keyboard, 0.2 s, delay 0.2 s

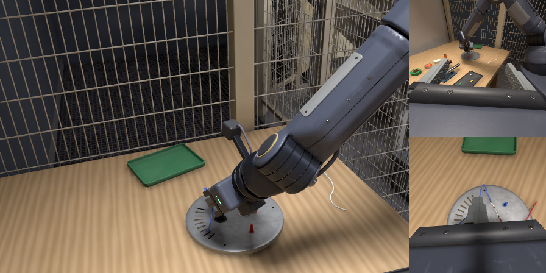R -11 465 603, -48 69 54, 74 -1 67, 0. L 485 251 242, -72 7 69, 70 8 71, 110. Camera 505, -3 48 88, 100 6 0

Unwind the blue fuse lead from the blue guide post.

R> f1 z15
